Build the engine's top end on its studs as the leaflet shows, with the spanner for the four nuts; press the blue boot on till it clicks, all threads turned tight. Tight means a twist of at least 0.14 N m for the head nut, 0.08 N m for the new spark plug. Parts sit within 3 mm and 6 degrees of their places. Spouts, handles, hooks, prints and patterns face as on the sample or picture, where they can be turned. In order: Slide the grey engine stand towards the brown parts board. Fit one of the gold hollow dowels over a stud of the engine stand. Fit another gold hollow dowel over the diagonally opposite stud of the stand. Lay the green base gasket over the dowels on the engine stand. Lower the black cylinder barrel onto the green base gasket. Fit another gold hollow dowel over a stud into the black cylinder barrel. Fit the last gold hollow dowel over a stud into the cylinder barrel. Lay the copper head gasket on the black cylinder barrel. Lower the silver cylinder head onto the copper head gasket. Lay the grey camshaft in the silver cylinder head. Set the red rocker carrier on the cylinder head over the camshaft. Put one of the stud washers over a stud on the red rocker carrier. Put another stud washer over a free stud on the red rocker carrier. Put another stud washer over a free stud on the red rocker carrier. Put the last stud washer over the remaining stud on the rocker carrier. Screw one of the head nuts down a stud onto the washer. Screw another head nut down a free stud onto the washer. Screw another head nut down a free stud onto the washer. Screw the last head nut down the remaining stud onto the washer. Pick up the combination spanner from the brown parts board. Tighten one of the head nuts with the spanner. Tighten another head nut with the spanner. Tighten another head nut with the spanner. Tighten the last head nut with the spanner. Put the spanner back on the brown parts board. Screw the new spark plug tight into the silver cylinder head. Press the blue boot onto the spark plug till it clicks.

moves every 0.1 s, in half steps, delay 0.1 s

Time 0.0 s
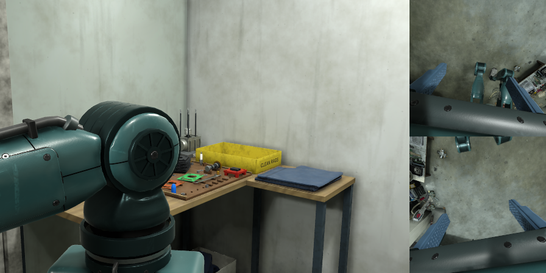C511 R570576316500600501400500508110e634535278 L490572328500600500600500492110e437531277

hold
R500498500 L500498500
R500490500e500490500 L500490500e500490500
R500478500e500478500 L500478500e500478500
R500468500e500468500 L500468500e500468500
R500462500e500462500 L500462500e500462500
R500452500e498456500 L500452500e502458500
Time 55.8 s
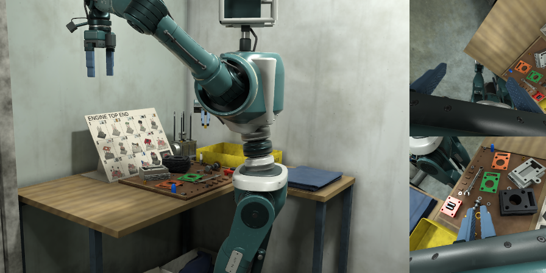C511 R499575740495571430400499506011e567521745 L422516581500600500522500598110e466476521

R459462576500562500500e511500496
R458466580500562500500e507500497
R457468584500562502500e504500499
R457470588502562502500e498500500
R455472594502564500500e491500503
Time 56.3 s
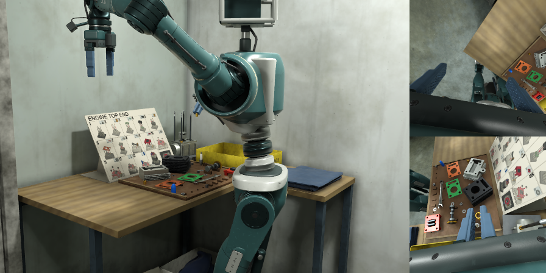C511 R486564764454570446423499564011e569521744 L423516581500600500522500598110e466476521

R454472600502564500500e485500506
R454478604502560500500
R453482606500554500500
R456490602500548500500
R462500593502538500500
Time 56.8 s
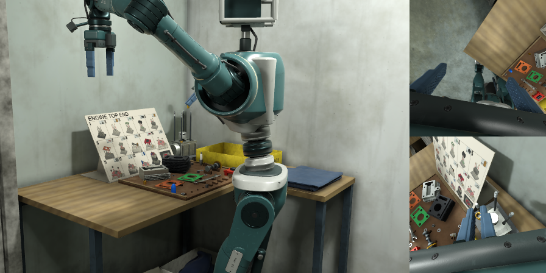C511 R474558791433570476466500594011e560521747 L423516581500600500522500598110e466476521

R472508570502526498500
R481516541502512498500
R490516521
hold
hold
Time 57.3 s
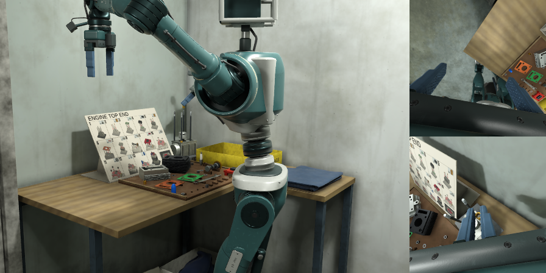C511 R470560802430570485478499598011e552521749 L422516581500600500522500598110e466476521

R500500498500500500500
hold
R498504498
R499512496
R501518496
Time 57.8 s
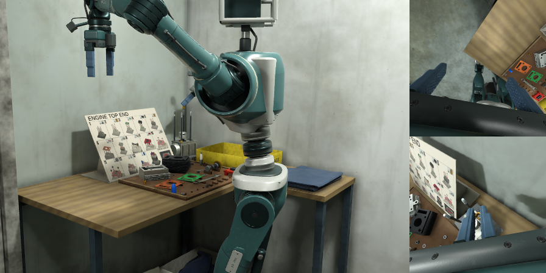C511 R469561802430570485478499598011e552521749 L423516581500600500522500598110e466476521

R500516498
R500514500
R500512500
R500512500
hold
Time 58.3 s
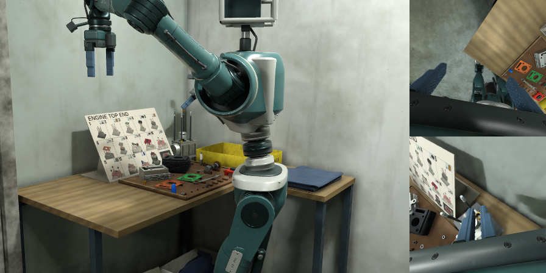C511 R470565801430570485478499598011e552522749 L423516581500600500522500598110e466476521

hold
hold
R500512500
R500528500
R500544500
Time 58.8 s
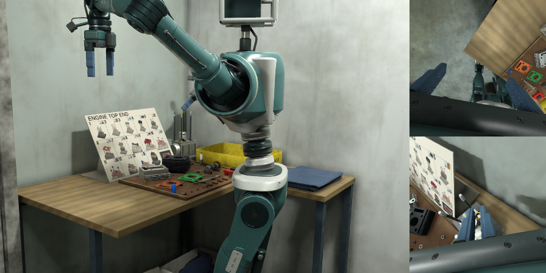C511 R470567801430570485478499598011e552522749 L423516581500600500522500598110e466476521

R500554500
R500558500
R500558500
R500558500500500498500
R500558500
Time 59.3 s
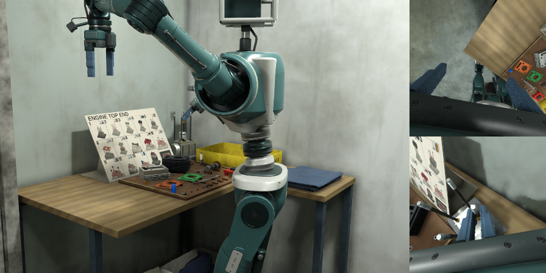C511 R469582801430570485478499598011e548524749 L423516581500600500522500598110e466476521

R500558500
R500566500
R500570500
R500568500
R500552500
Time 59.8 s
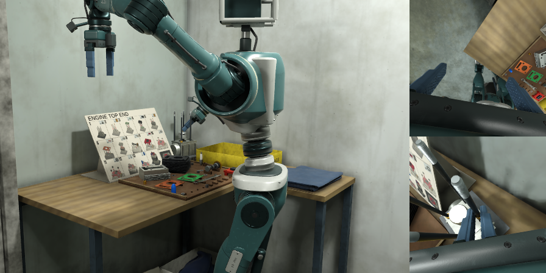C511 R469597801430570485478499597011e542530749 L423516581500600500522500598110e466476521

R500536500e474514500
R500530500
R500532500
R500532500
R500528500
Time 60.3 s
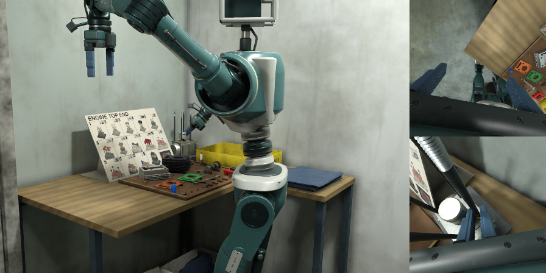C511 R469603801430570485478499598011e538532749 L423516581500600501522500598110e466476521

hold
R500524500
hold
hold
R500518500499500496510
R500512500499500496505
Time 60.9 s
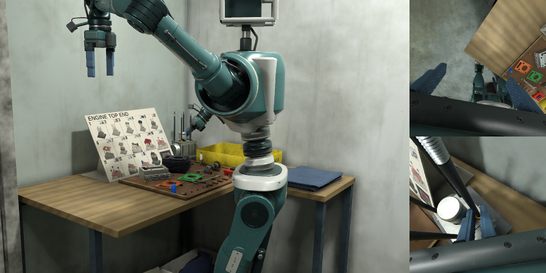C511 R469603801429569485478499598011e537534748 L423516581499600501522499598110e466476521

R496502499500500500500
R498496498
R498486500
R500474502
R500456500500500502500
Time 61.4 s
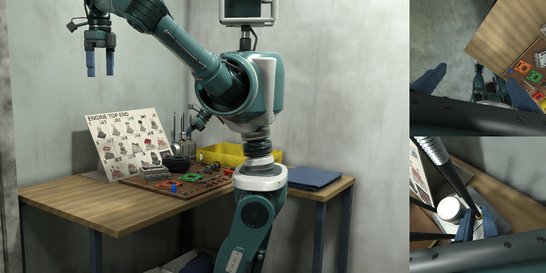C511 R469602801430569485478499598016e540531749 L422516581500600500522500598110e466476521

R500442500
R500426500
R500416500
R500412500
R500414500
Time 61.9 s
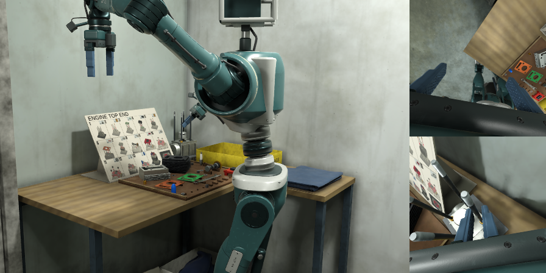C511 R470583801429569485478499598016e549524749 L422516581500600500522500598110e466476521

R500418500
R498426500
R498444500
R498464498
R500482500
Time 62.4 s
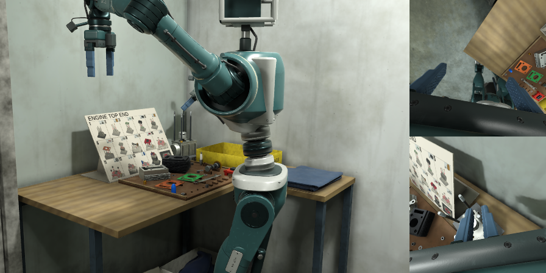C511 R469564801429569485478499598016e553521749 L423516581500600500522500598110e466476521

hold
hold
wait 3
R500502498
hold
hold
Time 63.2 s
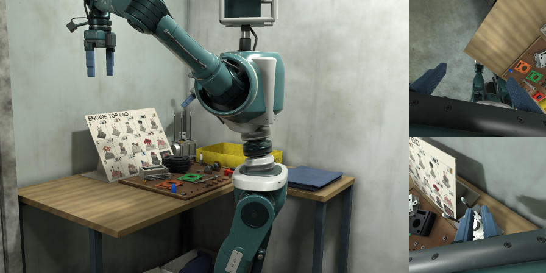C511 R469563801429569485478499598016e553521749 L423516581500600500522500598110e466476521

hold
R501490492500500500540
R502478478500500498540
R505478448501496496540
R510488420501490492540
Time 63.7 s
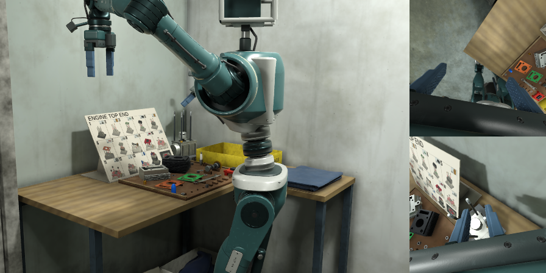C511 R470560798430569485478499598032e555521748 L422516581500600500522500598110e466476521

R514500397504486489540e564502483
R516512381505480485540e556504483
R517522375505476481535e543500485
R517528375506474479500e530496489
R519534377508470477500e521498494
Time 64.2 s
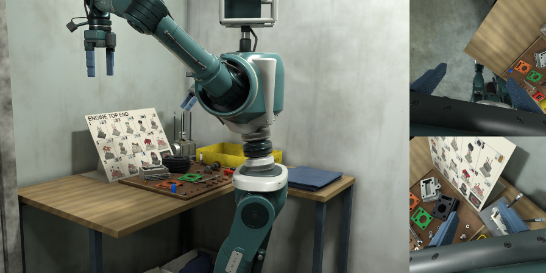C511 R474563765445580477460499592082e572521743 L423516581500600500522500598110e466476521

R521538380510468475500e509498495
R518544381512468476500e500496500
R520548384514468476500e489496504
R520550386516466476500
R519554390516466478500
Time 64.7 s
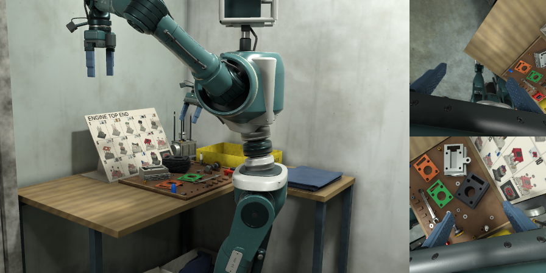C511 R480575733471593477435499576090e571520743 L423516581500600500522500598110e466476521

R518560394518468479500
R518564397518470481500
R515570403519472483500
R514578409519472485500
R512586417516474489500
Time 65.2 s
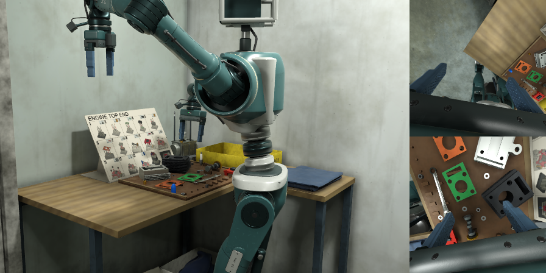C511 R484594706493599489416500554090e552523749 L423516581500600500522500598110e466476521

R510590429516478491500e399538507
R509586449512484492500
R505574468509488495500
R503560484
R501542494502496500500
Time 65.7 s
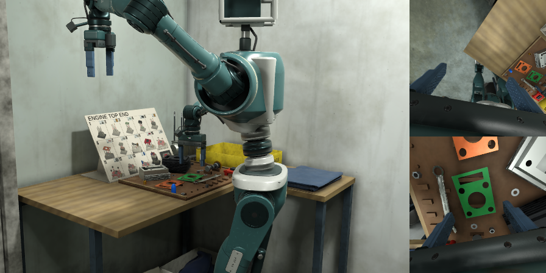C511 R486615694500600499409500542090e532533748 L422516581500600500522500598110e466475521

R500522498
hold
R500500500
R500500502
R500502502500500500495
R500510502500500498500
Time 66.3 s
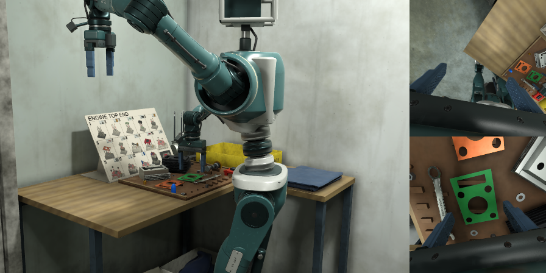C511 R486618693499600499409500541089e531534748 L423516581500600500522500598110e466476521

R500518500
R500522500
R500522500502500500500
R500520500
R500518500
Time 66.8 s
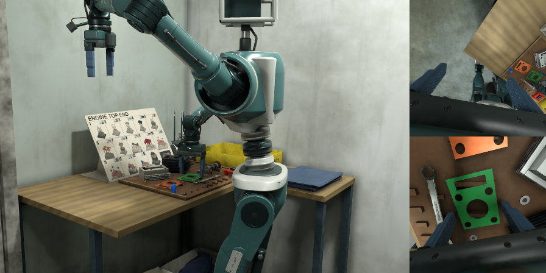C511 R486624694500600500409500542085e529537747 L423516581500600500522500598110e466476521

R500512500
hold
hold
R500502500500500500481
hold
hold
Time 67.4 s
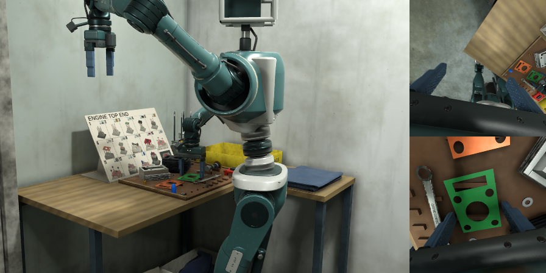C511 R487625693501600500409501541079e529537747 L423516581500600500522500598110e466475521

hold
hold
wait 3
R498490502
R498476502
R500458502500502500500
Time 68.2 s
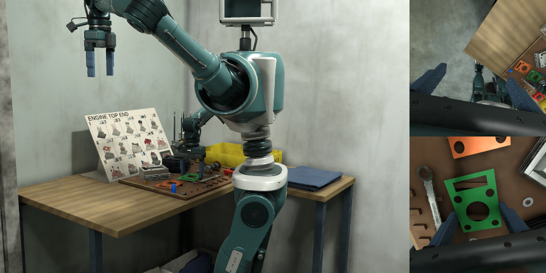C511 R486624693501600500409501541075e529537747 L422516581500600500522500598110e466476521

R499446504500506500500
R498436512500518500500
R497430518500532500500
R496430526500542500500
R497434532500548500500
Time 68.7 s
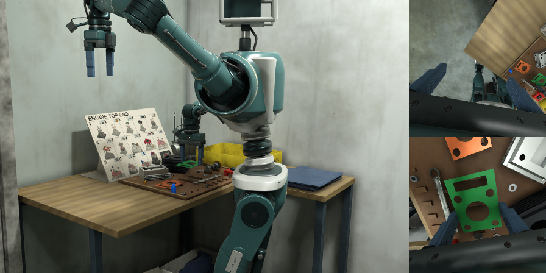C511 R486607696500600499418500557075e537529749 L422516581500600500522500598110e466476521

R496440538500552500500
R493446539500552500500
R493452541500552498500
R493456543500554498500
R493460543500554500500
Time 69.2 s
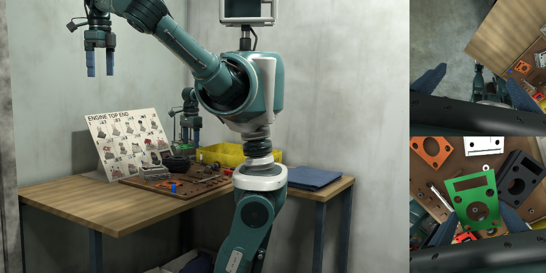C511 R485593706500600499449501586075e545525749 L423516581500600500522500598110e466476521

R493464543500552500500
R493468543502552500500
R493470543502554500500
R493470543500554500500
R492472545500552500500
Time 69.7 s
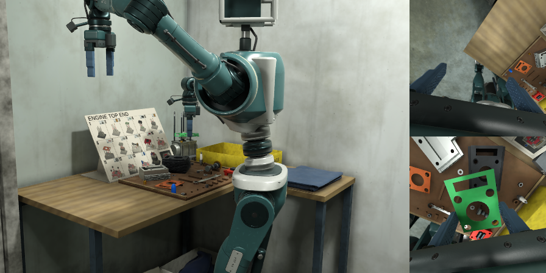C511 R482583719499600499503501600075e553522749 L422516581500600500522500598110e466476521

R492474545500552500500
R493476543500554500500
R493478543502554500500
R494478546502552498500
R494478546500552500500
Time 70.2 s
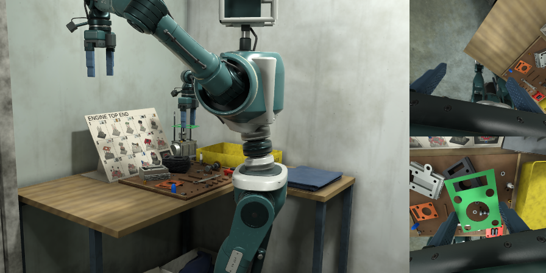C511 R480576730499600499546501589075e555521748 L423516581500600500522500598110e466476521

R492480545500554500500
R492480547500554500500
R492482547500552498500
R492482547502552498500
R492484547502552500500
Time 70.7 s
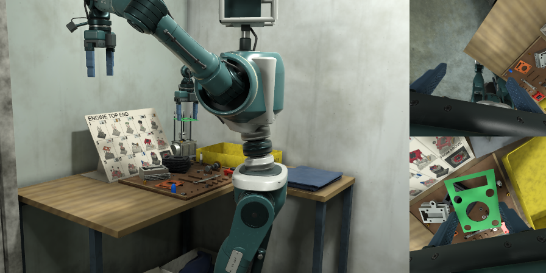C511 R479571742499600499583501556075e554520748 L423516581500600500522500598110e466476521

R494484550500552500500
R493484552500554500500
R491484551502554500500
R491486553502552500500
R490486557500552500500
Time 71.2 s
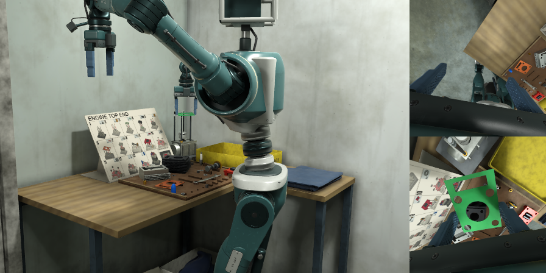C511 R476566757499600500600501504075e551521749 L423516581500600500522500598110e466476521

R490486559500554500500
R491488561502554500500e475494502 Le500500502
R491488563502552500500
R490488569500552500500
R489496573500550498500
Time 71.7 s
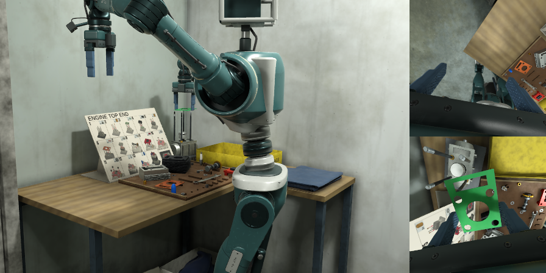C511 R473562774498600500590501456075e544520749 L423516581500600500522500598110e466476521

R487500575502544498500
R488504569502538500500
R492510549502524500500
R495516530
R498512514
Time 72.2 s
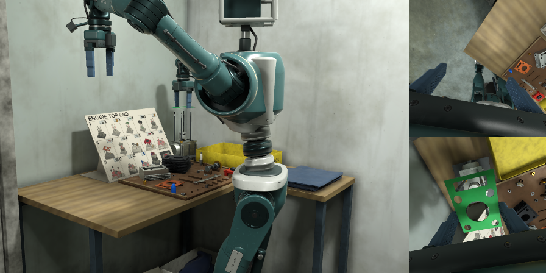C511 R471563790499600500570500429075e534520749 L422516581500600500522500598110e466476521

R499504504500500500500
R500500500
hold
R500502500
R500510500
R500520500500500502500
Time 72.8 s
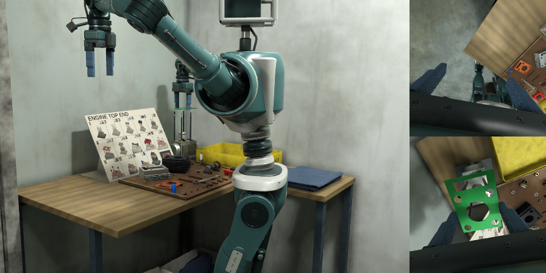C511 R471565791499600500570501429075e533520749 L423516581500600500522500598110e466476521

R500530500
R500536500
R500544500
R500552500
R500554500
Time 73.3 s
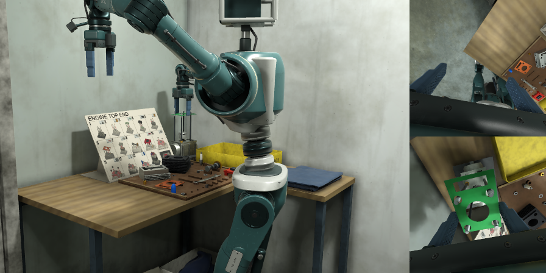C511 R470574791499600500570501429075e534523749 L422516581500600500522500598110e466476521

R500554500
R500556500
R500556500
R500554500
R500554500
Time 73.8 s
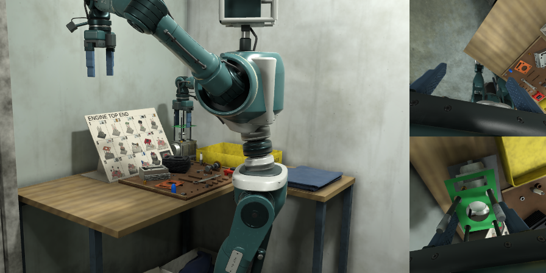C511 R470590791499600500570501429075e533527749 L423516581500600500522500598110e466476521

R500554500
R500550500
R500538500
R500530500
R500522500
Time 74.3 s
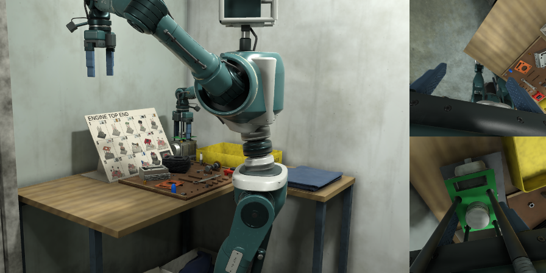C511 R470602791499600500570501429075e531530748 L422516581500600500522500598110e466476521

R500516500
R500508500
hold
hold
R500502500500500500531
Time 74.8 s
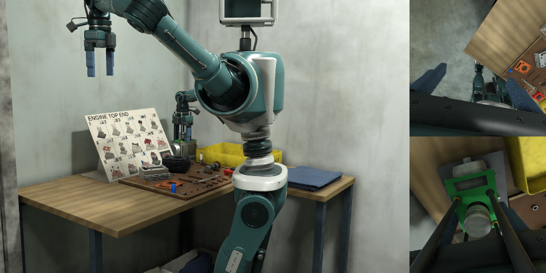C511 R470605791499600500570501429075e530531748 L423516581500600500522500598110e466476521

hold
R500500500
hold
R500496500
R500496500
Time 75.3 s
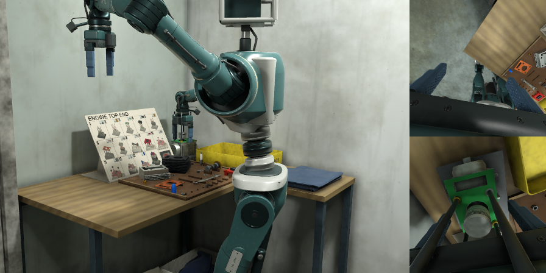C511 R470605791499600500570501429106e530531748 L423516581500600500522500598110e466476521

R500490500
R500480500
R500464500
R500448500
R500430500
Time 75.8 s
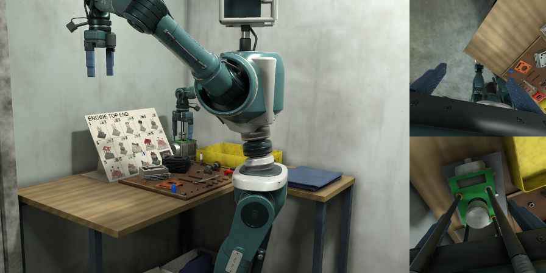C511 R470597791499600500570501429106e532529748 L423516581500600500522500598110e466476521

R500416500
R500410500e510468504
R500410500
R500408500
R499412496
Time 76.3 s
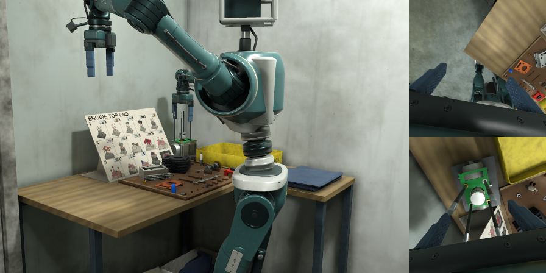C511 R471573791499600500570501429106e534522749 L423516581500600500522500598110e466476521

R499424471500490500500
R498440443500476500500
R498470418500460500500
R498498406498446500500
R499518409498436500500
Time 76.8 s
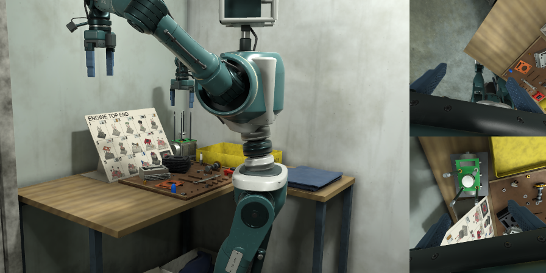C511 R470561778498600501584502446106e539520749 L423516581500600500522500598110e466476521

R498524416498434500500
R499528423498436500500
R500530429500436500500
R499532433500436500500
R499534437498436500500
